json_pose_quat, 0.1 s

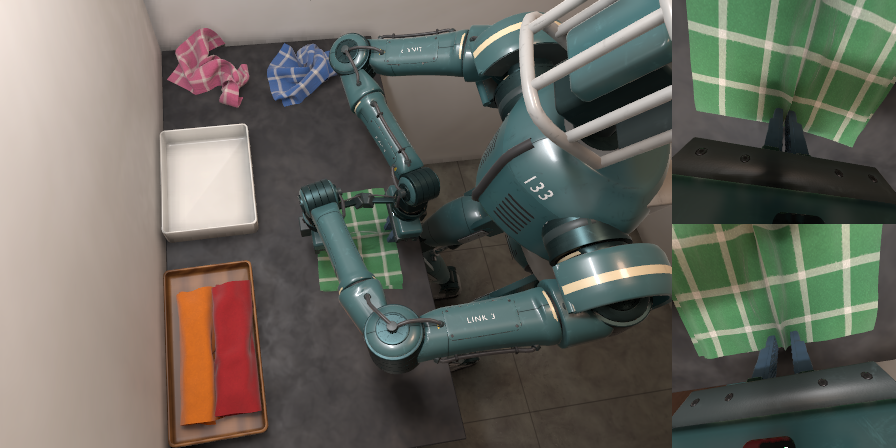R 257 -58 15, 10 -1 -100, 3 -100 1, 19. L 408 -57 14, -8 -1 -100, -1 100 -1, 5. Camera 511 372 1063, -12 -40 -91, -99 15 6
{"right": {"position": [0.257, -0.058, 0.015], "rotation": [0.004, 0.999, 0.016, 0.050], "gripper": 0.019}, "left": {"position": [0.408, -0.057, 0.014], "rotation": [0.041, 0.007, -0.999, 0.004], "gripper": 0.005}}

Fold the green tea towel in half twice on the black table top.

{"right": {"position": [0.257, -0.059, 0.011], "rotation": [0.004, 0.999, 0.016, 0.049], "gripper": 0.025}, "left": {"position": [0.407, -0.056, 0.010], "rotation": [0.044, 0.007, -0.999, 0.003], "gripper": 0.007}}
